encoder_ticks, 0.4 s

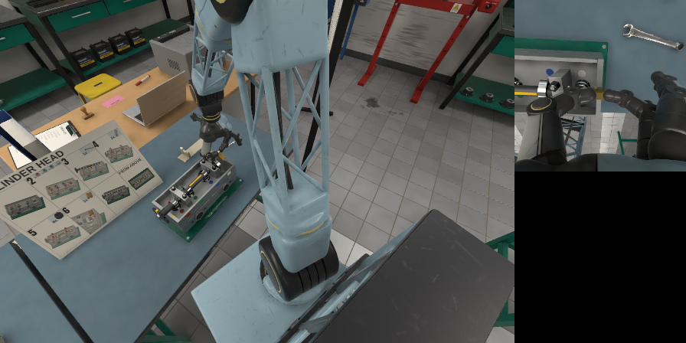R joints 12 16 3 125 -1 38 65, 557 -80 135, 1 0 -100, 29 -96 0, 10, tips 0 -19 158, 30 95 176, 0 15 160, -30 95 176. Torso joints 476. Base. Camera -1 158 780, 48 -37 -79, -61 -79 0
2182,2229,2079,3474,2038,2483,2782,10,0,-19,158,30,95,176,0,15,160,-30,95,176,476,0,0,2048

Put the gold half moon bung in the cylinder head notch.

2180,2238,2079,3476,2037,2471,2784,0,0,-14,156,30,95,176,0,8,157,-30,96,176,476,0,0,2048
